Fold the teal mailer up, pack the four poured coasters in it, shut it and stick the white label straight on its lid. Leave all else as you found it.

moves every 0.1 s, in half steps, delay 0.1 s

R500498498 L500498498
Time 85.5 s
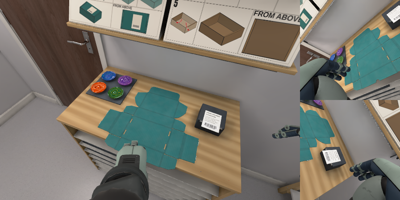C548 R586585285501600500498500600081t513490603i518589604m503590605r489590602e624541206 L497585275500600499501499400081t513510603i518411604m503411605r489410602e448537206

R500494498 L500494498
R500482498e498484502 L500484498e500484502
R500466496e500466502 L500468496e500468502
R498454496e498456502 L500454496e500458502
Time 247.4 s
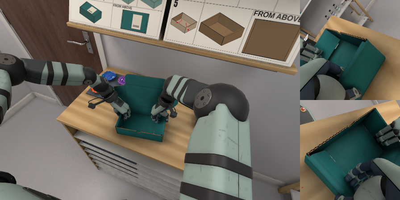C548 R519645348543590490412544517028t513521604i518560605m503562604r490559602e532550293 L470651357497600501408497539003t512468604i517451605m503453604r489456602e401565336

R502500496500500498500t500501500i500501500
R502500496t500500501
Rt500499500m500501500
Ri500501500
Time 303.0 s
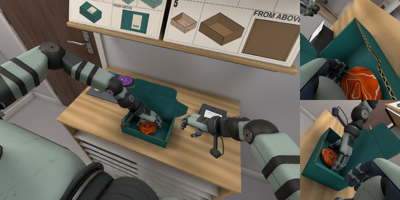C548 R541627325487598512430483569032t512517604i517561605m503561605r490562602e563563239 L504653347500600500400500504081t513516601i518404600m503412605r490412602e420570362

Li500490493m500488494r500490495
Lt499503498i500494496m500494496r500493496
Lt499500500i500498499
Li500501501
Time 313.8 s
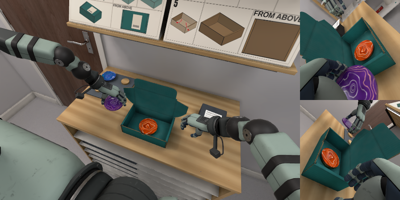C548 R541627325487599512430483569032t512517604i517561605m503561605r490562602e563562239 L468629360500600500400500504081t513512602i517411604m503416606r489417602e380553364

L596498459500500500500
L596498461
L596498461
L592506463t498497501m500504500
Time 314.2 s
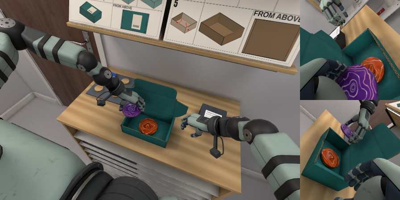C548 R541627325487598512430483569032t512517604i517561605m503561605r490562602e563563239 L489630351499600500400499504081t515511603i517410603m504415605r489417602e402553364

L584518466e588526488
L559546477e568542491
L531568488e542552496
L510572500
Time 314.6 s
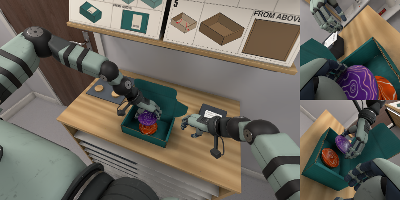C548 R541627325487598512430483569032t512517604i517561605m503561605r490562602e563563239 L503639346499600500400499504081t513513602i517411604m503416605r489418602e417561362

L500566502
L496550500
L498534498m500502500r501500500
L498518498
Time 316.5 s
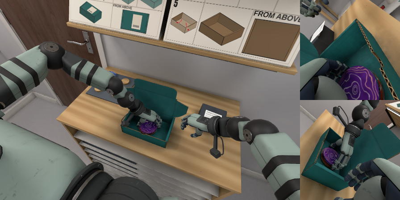C548 R541627325487598512430483569032t512517604i517561605m503561605r490562602e563563239 L504652347500600500400500504081t513514602i517410603m503414605r490416602e419569362

Lt500504498i500495497m500494499r500494500
Lt500506496i500490494m500489496r500488496
Lt497507495i500488492m500488494r500488495
Lt499504497i500491494r500490495
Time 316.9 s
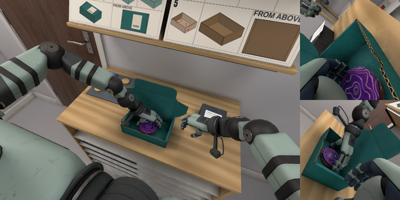C548 R541627325487598512430483569032t512517604i517561605m503561605r490562602e563563239 L504652347500600500400500504081t513518600i518403599m503406603r490408601e419569362

Lt500501499i500496498m500496498
Li500500501
L498474500i500502502
L498430500i500503502
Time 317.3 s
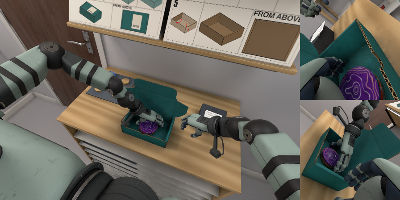C548 R541627325487598512430483569032t512517604i517561605m503561605r490562602e563563239 L503652347500600500400500504081t513520598i518397596m503400600r490401597e419568362

L488404503i500503502e476442503
L468404510i500503502
L443428519i500502501
L417460528
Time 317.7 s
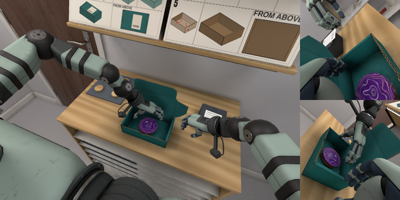C548 R541627325487598512430483569032t512517604i517561605m503561605r490562602e563563239 L500633348500600500400500504081t513520598i517401598m503400600r490401597e410556363

L402486535
L398496537e398500509
L398498537e396508503
L398500535
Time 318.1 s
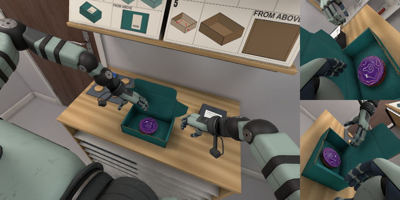C548 R541627325487598512430483569032t512517604i517561605m503561605r490562602e563563239 L479630356500600500400500504081t513520598i517401598m503400600r490401597e388554365

L398498535
L400498539
L404498547500496500500
L413500560502488500500
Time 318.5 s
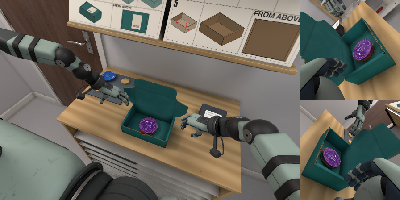C548 R541627325487598512430483569032t512517604i517561605m503561605r490562602e563563239 L458630364501600500400500504081t513520598i517401598m503400600r490401597e367555361

L428502574502482498500
L446502587504476498500e463518486
L463504596506468496500
L477504601506464496500
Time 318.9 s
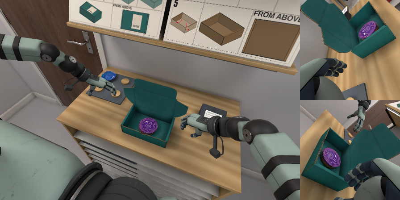C548 R541627325487599512430483569032t512517604i517561605m503561605r490562602e563563239 L444630382502600502401503488081t513520598i517401598m503400600r490401597e358558357

L487504603506464496500
L491504601506464496500
L491502601506462494500
L489502601508462494500
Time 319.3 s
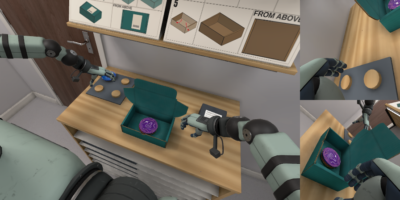C548 R541627325487599512430483569032t512517604i517561605m503561605r490562602e563563239 L442631404505600507408507462081t513520598i517401598m503400600r490401597e362559360

L489502601508464496500
L489504601506464496500e541524520
L491504601506464494500e545528520
L491504599508462494500
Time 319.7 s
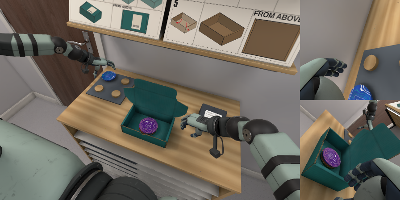C548 R541627325487598512430483569032t512517604i517561605m503561605r490562602e563563239 L440632427506599512422512439081t513520598i517401598m503400600r490401597e370563363

L492502576508470496500
L496498536
hold
hold
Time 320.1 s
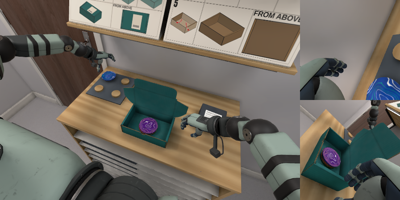C548 R541627325487599512430483569032t512517604i517561605m503561605r490562602e563563238 L440633440506599516433516427081t513520598i517401598m503400600r490401597e375565365

hold
hold
hold
hold
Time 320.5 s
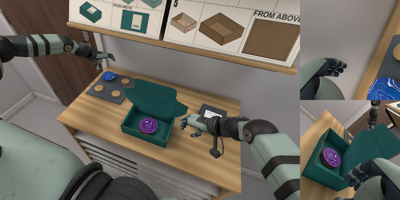C548 R541627325487598512430483569032t512517604i517561605m503561605r490562602e563563238 L439633440506598516433516427081t513520598i517401598m503400600r490401597e375565365

hold
hold
hold
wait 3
L500530500490500502500t500497502i500503502m500504502r500503502
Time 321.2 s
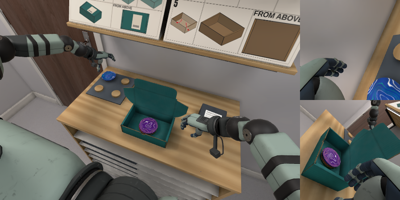C548 R541627325487598512430483569032t512517604i517561605m503561605r490562602e563563238 L440633440506598516433516428081t513520598i517401598m503400600r490401597e375565365

L504560500482500507500t500498501i500501501m500502501
L508574498480500509500t500495502i500503501m500503501
L506570500482498507500t500499501i500502501m500501501
L502556498486498505500t500499500m500501500
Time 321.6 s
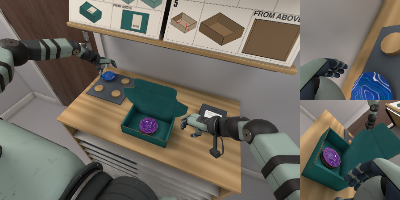C548 R541627325487599512430483569032t512517604i517561605m503561605r490562602e563563238 L441647440501600503433503426081t513517600i517404600m503403601r490403599e387572367

L500544496t500498500i500502501m500502500
L498532496t500500499i500500501m500501500
L498528496500500500500t500498501i500501500
L498516498t500497502m500501501r499505503
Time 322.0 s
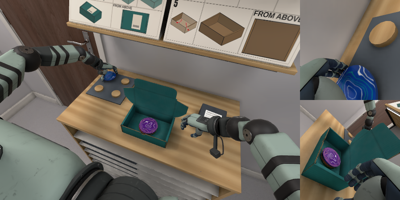C548 R541627325487598512430483569032t512517604i517561605m503561605r490562602e563563238 L441655440500600500433500426081t513516599i517404601m503404601r490403599e391577367

Lt501501501i501500500m500500501r499500500
Lt500501500
Lr500498498
hold
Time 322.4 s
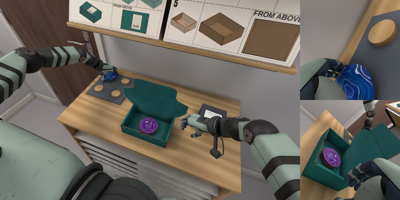C548 R541627325487598512430483569032t512517604i517561605m503561605r490562602e563563239 L441655440500600500433500425081t513517600i518404601m503403602r489404599e391578367

L496504496t500498500i500503501r500503501
L496496496i500506503r500504503
L496488496
L496488496t500501500r500504502
Li500505502r500506501
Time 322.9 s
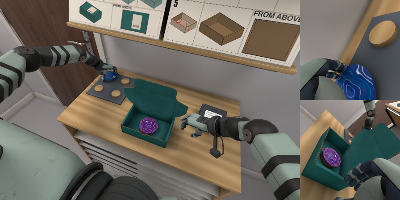C548 R541627325487599512430483569032t512517604i517561605m503561605r490562602e563563238 L441654440500600500433500426081t513516600i518409603m503404602r489408602e391576367

Li500504502r500506501
L498496498r500505500
Lr500505500
Lt500497501i500499500m500501500r500499500
